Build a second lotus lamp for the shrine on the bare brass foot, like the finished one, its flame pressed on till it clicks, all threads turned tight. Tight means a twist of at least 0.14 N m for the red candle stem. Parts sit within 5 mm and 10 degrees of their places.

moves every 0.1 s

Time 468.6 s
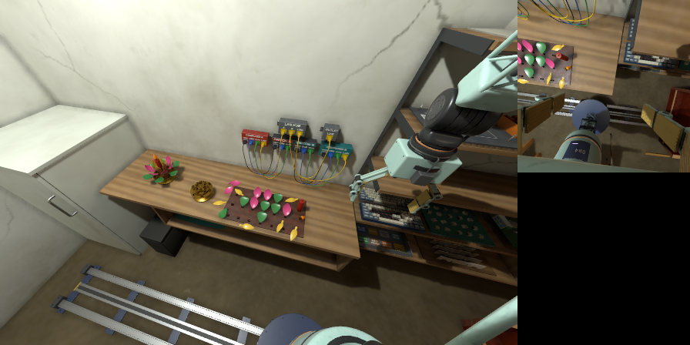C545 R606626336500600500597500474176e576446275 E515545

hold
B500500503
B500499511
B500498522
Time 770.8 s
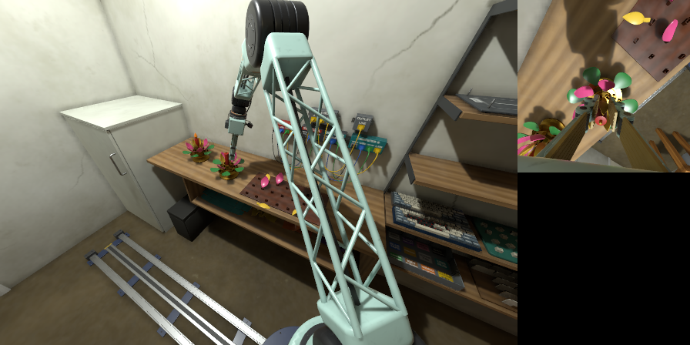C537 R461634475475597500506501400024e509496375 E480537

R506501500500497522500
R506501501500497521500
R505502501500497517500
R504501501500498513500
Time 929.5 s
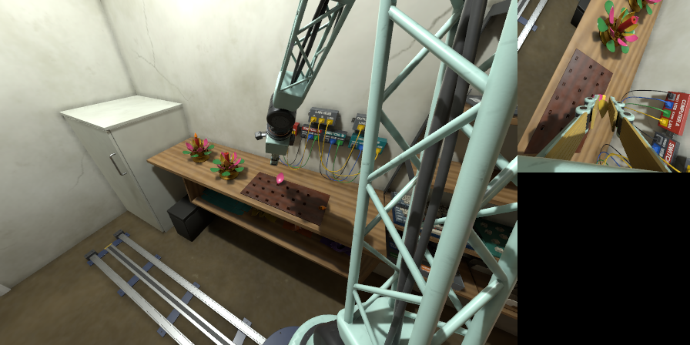C537 R519610425502584553517447583024e534448305 E480537

R511514490499478478500
R511517490499476476500
R512520489498474475500
R511522490498474474500
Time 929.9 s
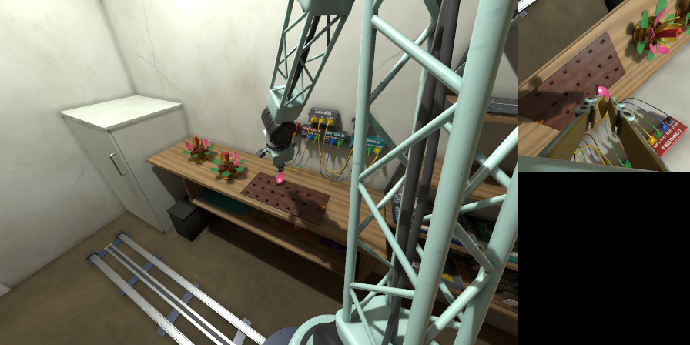C537 R524618420512583555465452580024e531450309 E480537

R510524491496474473500
R509527492495474473500
R509530492494475473500
R508535494494476475500
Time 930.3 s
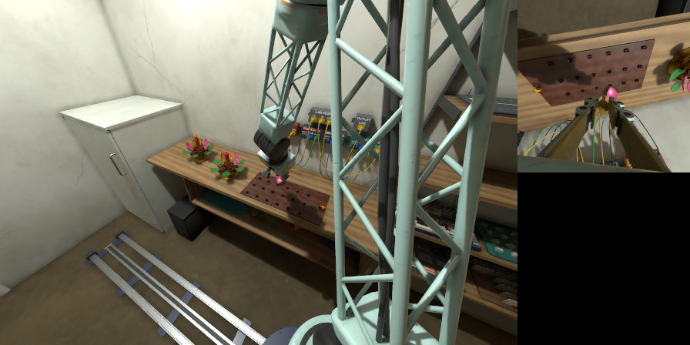C537 R528629417522580555424478561024e526454319 E480537

R507540494494478477500
R506542495495482481500
R504541496496488487500
R502534498497494493500
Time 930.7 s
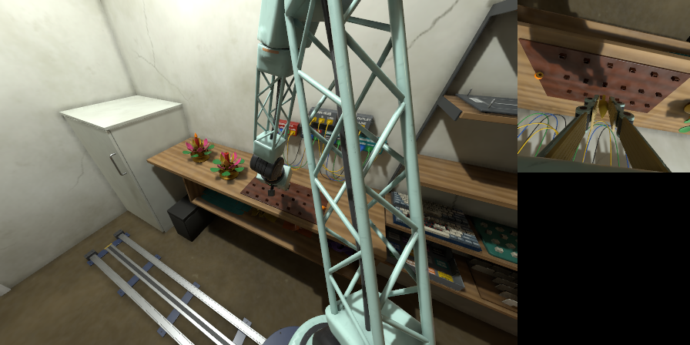C537 R530646415528578556410502543024e517464337 E480537

R500523499
R500513499
R500507500
R500504500
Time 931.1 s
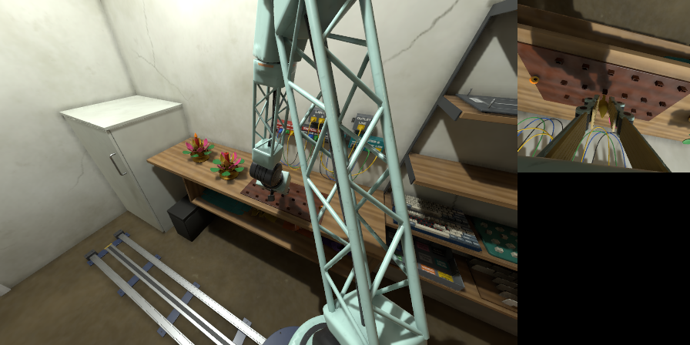C537 R530651415529578556409503542024e514469345 E480537

R500501500
hold
hold
hold
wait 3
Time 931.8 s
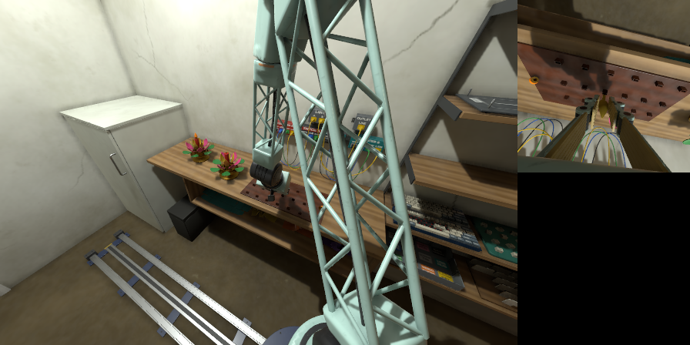C537 R530651415529578555409503542024e514470345 E480537

R499494501
R495489502500499500500
R485487507501498499500
R473489515501497499500
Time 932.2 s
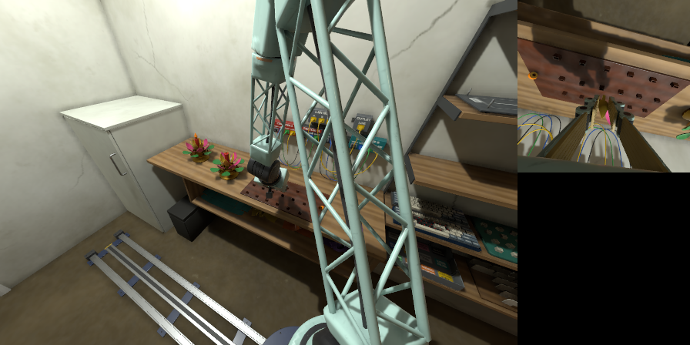C537 R526647417528578557409503540024e514467342 E480537

R459493524502496498500
R450497528502494499500
R452504526503494499500
R463507520502495500500
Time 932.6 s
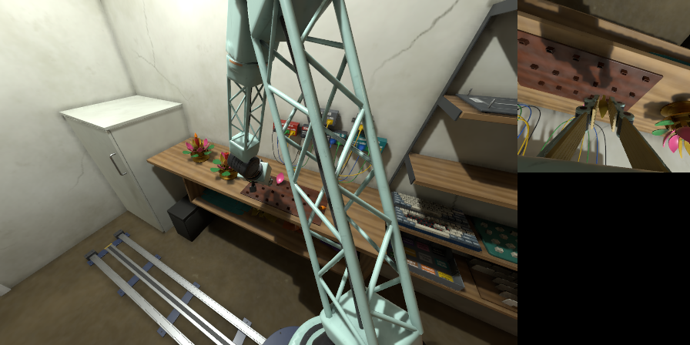C537 R508647427527576559407506535024e503470342 E480537

R478509513502496501500
R490511507
R498509502
R501506500
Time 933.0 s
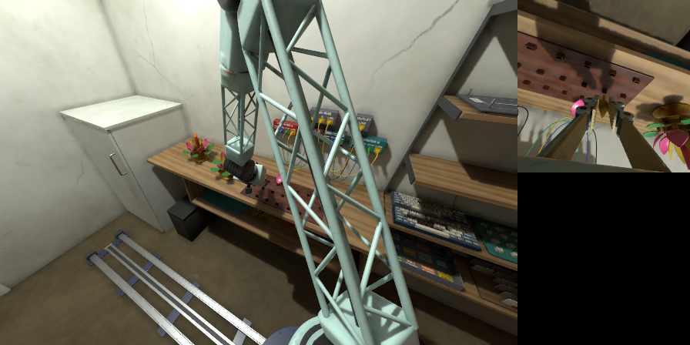C537 R504651430525575561406504533024e499475346 E480537

hold
hold
R500500500
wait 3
R500501500
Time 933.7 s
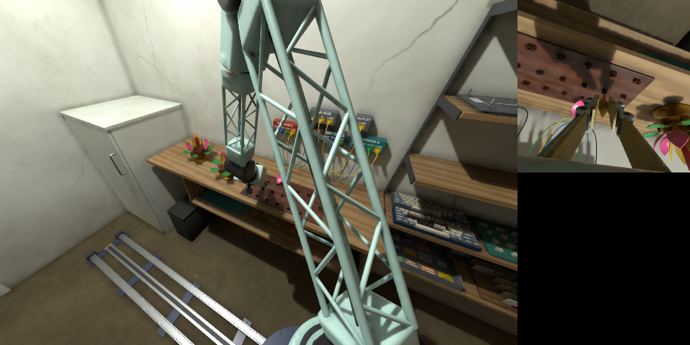C537 R504651430524575561406504533024e499475347 E480537

R500502500
R500503500
R500504500
R500505500
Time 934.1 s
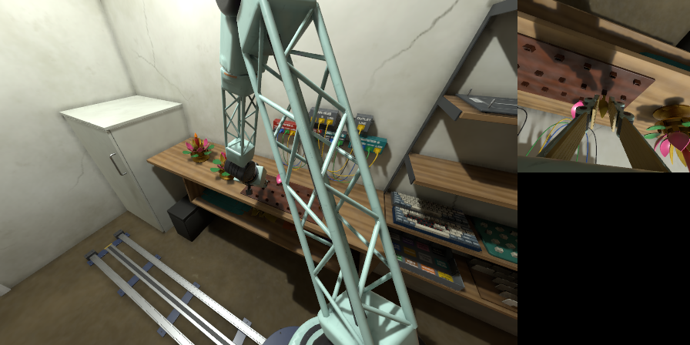C537 R504653430524575561406504533024e499476348 E480537

R500506500
R500506500
R500506500
R500506500
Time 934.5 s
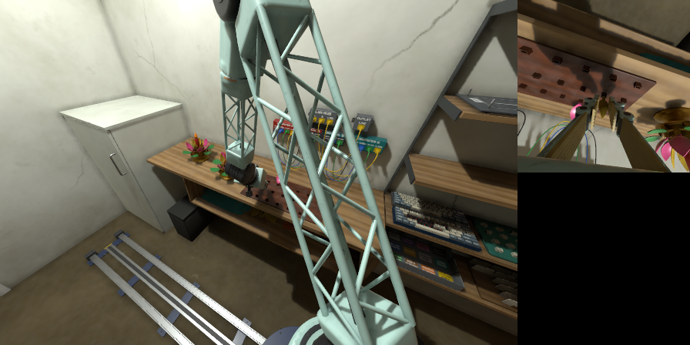C537 R504655430525575561406504533024e498477349 E480537

R500505500
hold
hold
hold
hold
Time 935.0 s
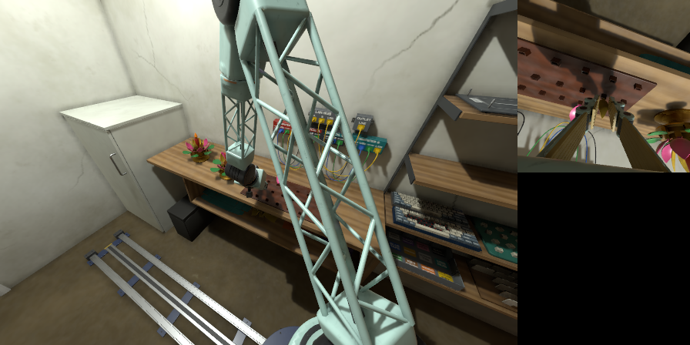C537 R504656430524575561406504533024e497478351 E480537

R500500500500500500510
R500500500500500500509
hold
hold
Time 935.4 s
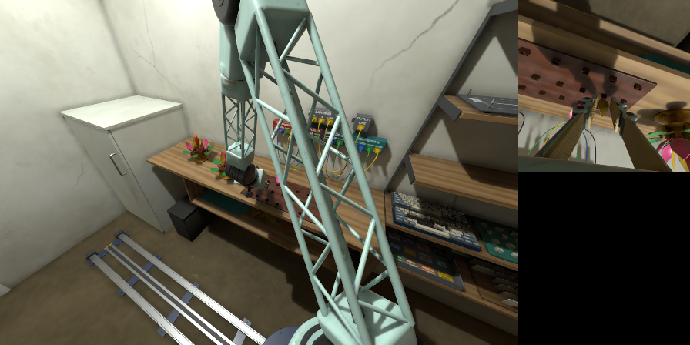C537 R504656430524575561406504533033e497478351 E480537

hold
hold
R499495496
R497490492
R496486491500502501500
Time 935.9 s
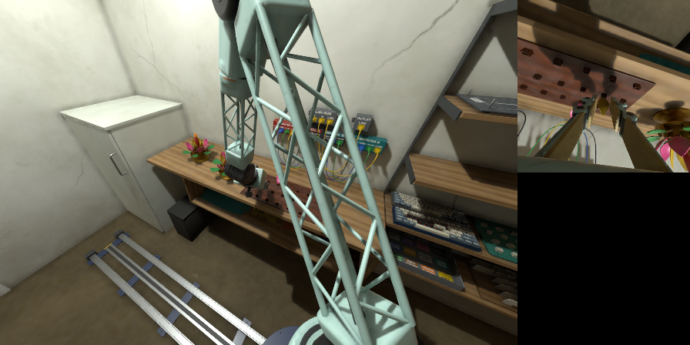C537 R503654428524575561406504533033e497477348 E480537

R497487493499505503500
R498485494499509508500
R498483496499514512480
R499482498498520517500
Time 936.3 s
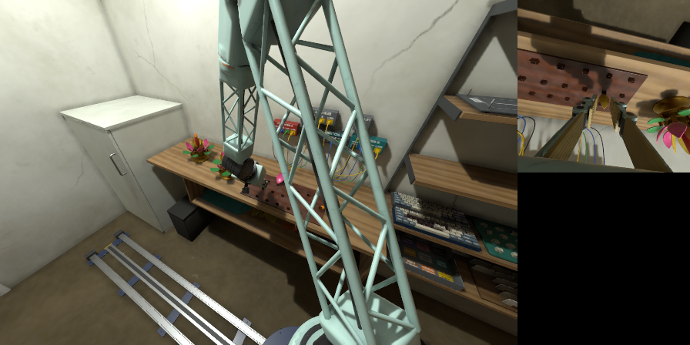C537 R502648426524578558410495544033e500471341 E480537

R499482500498525520500
R500482500498526520500
R500483501497525518500
R501484502497524516500
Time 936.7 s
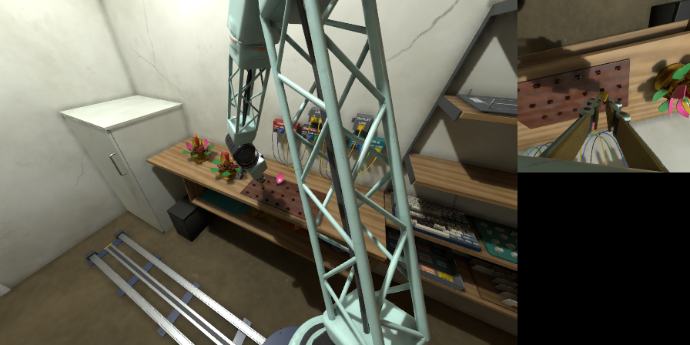C537 R502640426521585548436475572013e508464334 E480537

R501486502497524515500
R500487502498524514500
R500487502498524513500
R500487501497524513500
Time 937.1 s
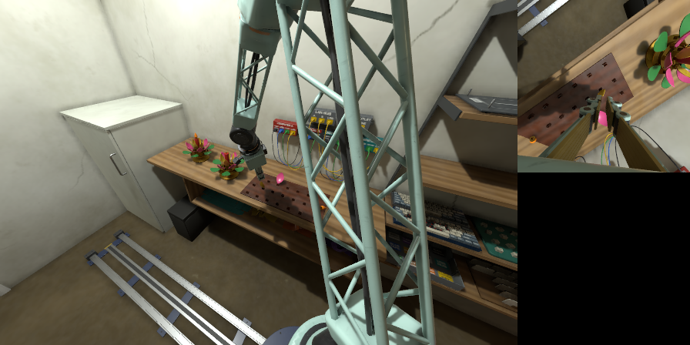C537 R502635427518591538470468590013e513462331 E480537

R500486502496525513500
R501489503496525512500
R501496504496525511500
R501506504496526510500
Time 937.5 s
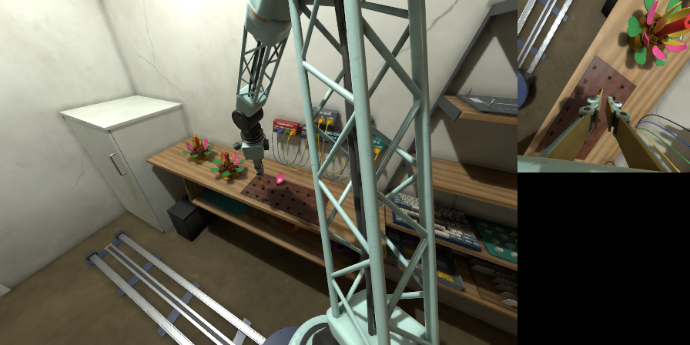C537 R502630428514595528509471595013e517461331 E480537

R501513504496527510500
R502519503496525508500
R501520503496519506500
R501518502497512504500
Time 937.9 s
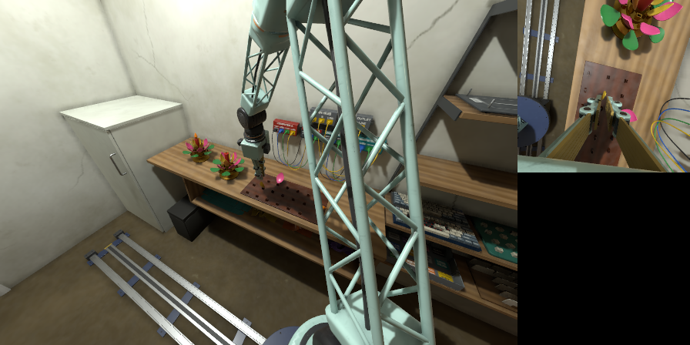C537 R503636429511598519541478588013e518465340 E480537

R501514502499505502500
R501509501
R501505501
R501502500
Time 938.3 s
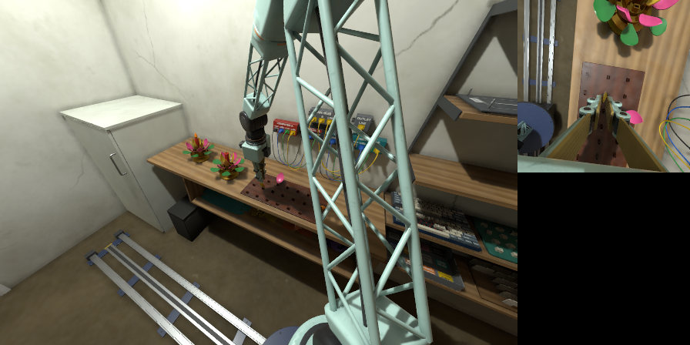C537 R503641430510598517548481585013e518468343 E480537

hold
hold
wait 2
R499500501
hold
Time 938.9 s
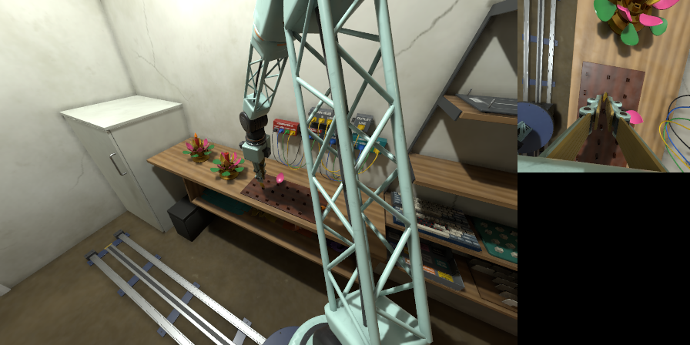C537 R503641430510598517548481586013e518468343 E480537

R499500502499501499500
R500500503498501499500
R500500503
R500500502499500499500
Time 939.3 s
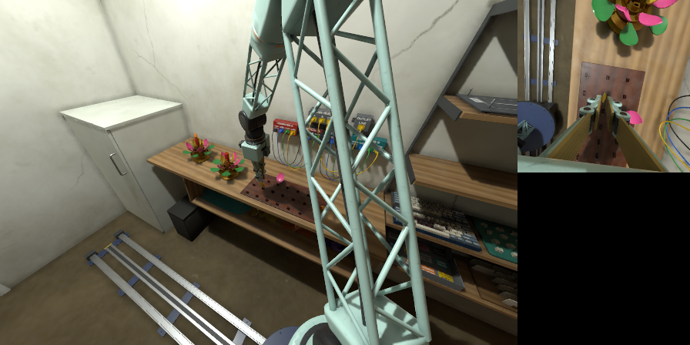C537 R503641431511598515549482585013e517469345 E480537

hold
R500500501
hold
hold
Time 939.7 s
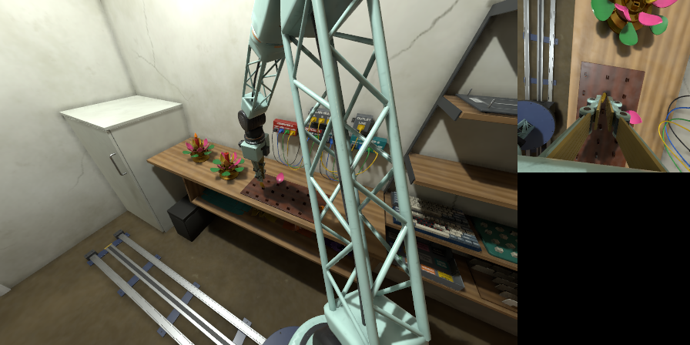C537 R503641431512598514548482586013e517469345 E480537

hold
R500502501
R501506501
R502512502
R502516502
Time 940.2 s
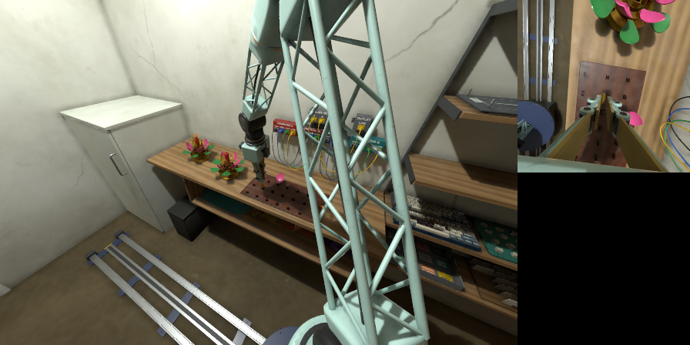C537 R504644432512598514548482586013e516470347 E480537

R502516503
R502514502
R501510501
R501507501
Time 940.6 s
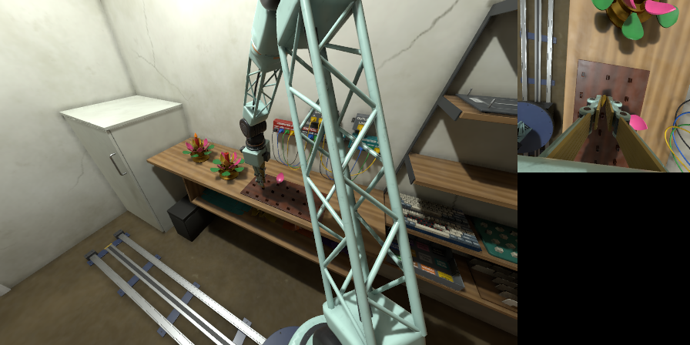C537 R504650433512598514549482586013e516473351 E480537

R500504501
hold
R500501500
R500500500500500500487
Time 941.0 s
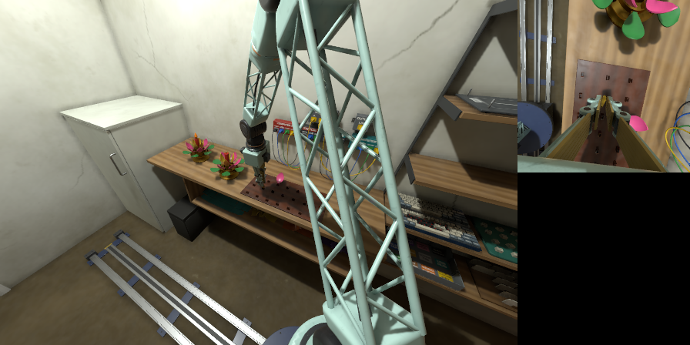C537 R504651433512598515548482586013e515474352 E480537

hold
R500500500
hold
hold
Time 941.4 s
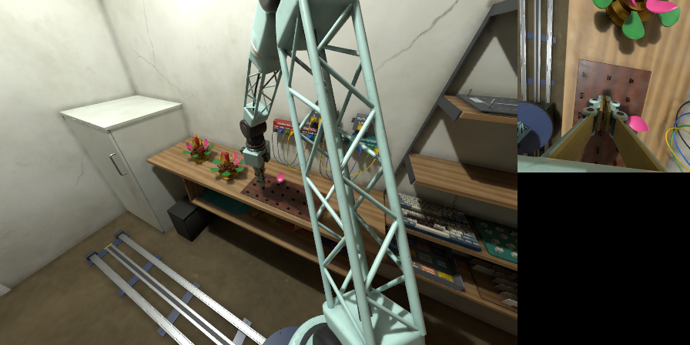C537 R504651433511598514548482586003e516474352 E480537

hold
hold
hold
R500494500
R500487500
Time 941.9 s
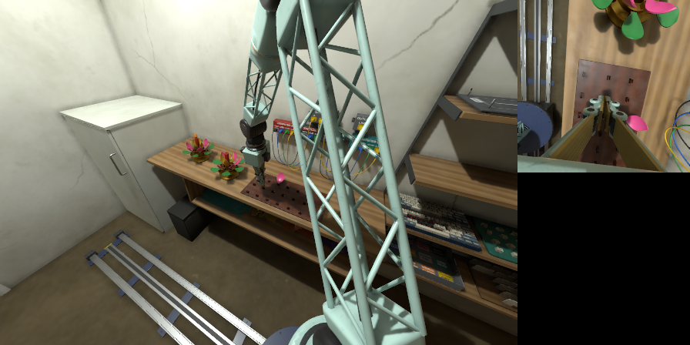C537 R504649433512598515548482586002e516473351 E480537

R500481500
R499479501500499500500
R494477505499496500500
R489476510498492500500
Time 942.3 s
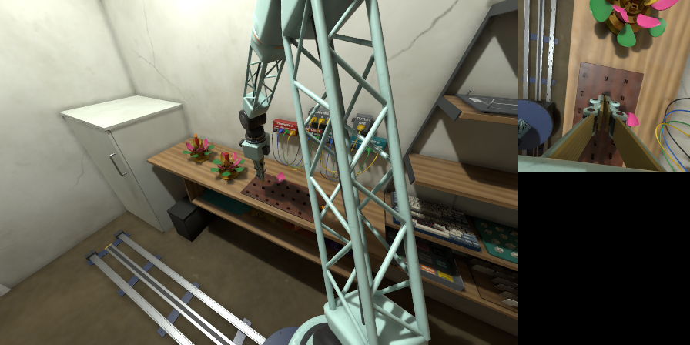C537 R503640434511598515545482587002e517470346 E480537

R484479515497485500500
R481482518497478501500
R478487520497473502500
R478489521498470502500
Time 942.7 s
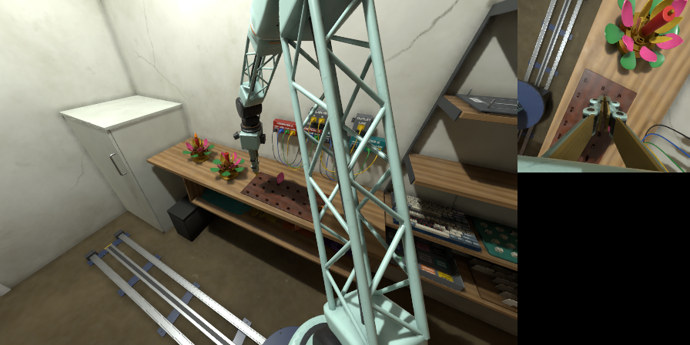C537 R495633442506599512515487598002e516470347 E480537

R478490521499469503500
R477491521499468503500
R477491521499468503500
R477492521500468503500
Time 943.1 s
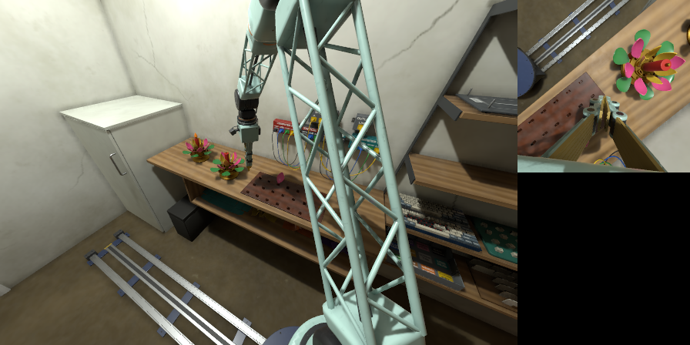C537 R485629450498599510470490595002e515473351 E480537

R477491521501467503500
R477492522501466503500
R476493521502466503500
R476494521503467503500
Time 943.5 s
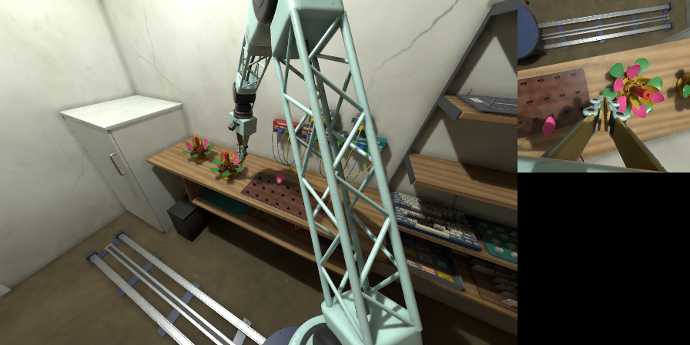C537 R476626459491599508430488570002e514478356 E480537

R474497522503471503500
R473501522502477503500
R474508518502486503500
R478512514502493502500
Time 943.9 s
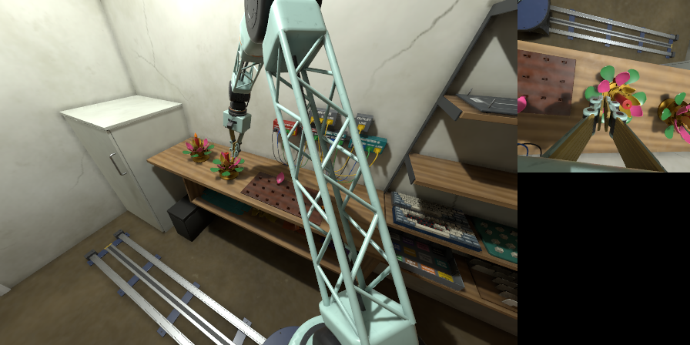C537 R465627467486599507413485548002e510484363 E480537

R485511509
R490508506
R495505502
R497503501
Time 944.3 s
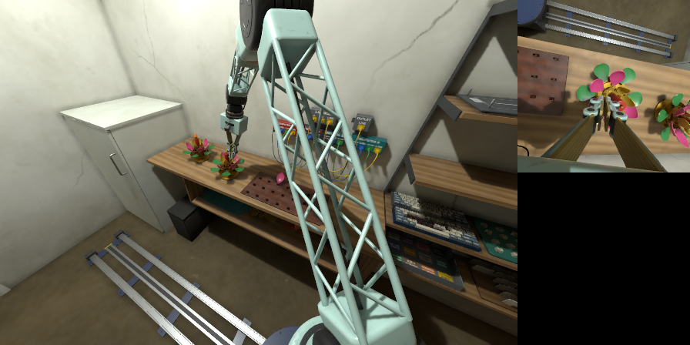C537 R461630469485599508413483547002e507488366 E480537

hold
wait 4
R500501500500501500500
R500501500500503500500
R500502499500503500500
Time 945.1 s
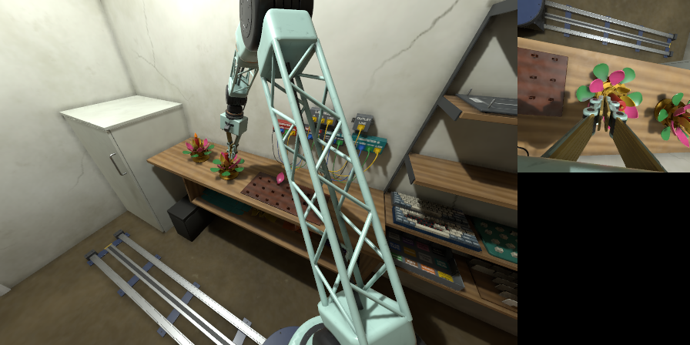C537 R461630469485599508414483548002e507488366 E480537

R500502499
R500504500
R500505500
R500506500
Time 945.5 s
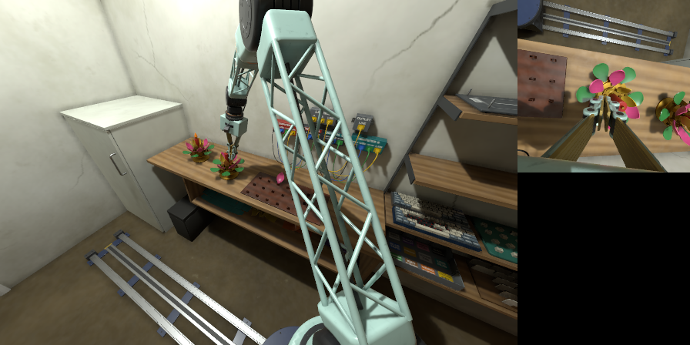C537 R461632469485599508415483549002e507488366 E480537

R500506500
R500506500
R499506500
R499504500
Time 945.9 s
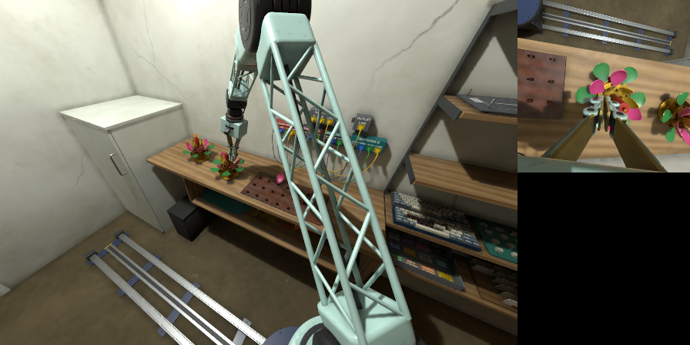C537 R461634469485599509415483549002e506489367 E480537

hold
hold
hold
R500500500500500500510
R500500500500500500506
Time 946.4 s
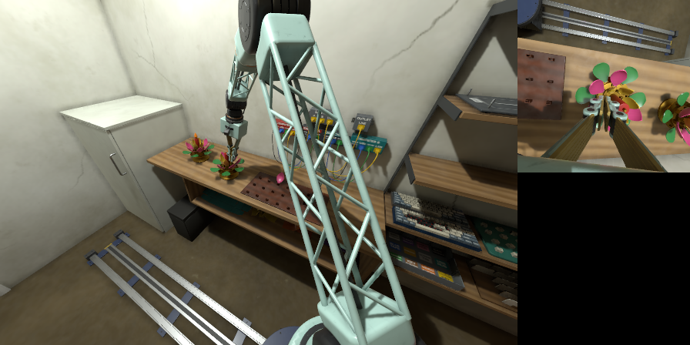C537 R461635469486599509415483549006e506489367 E480537

hold
hold
hold
hold
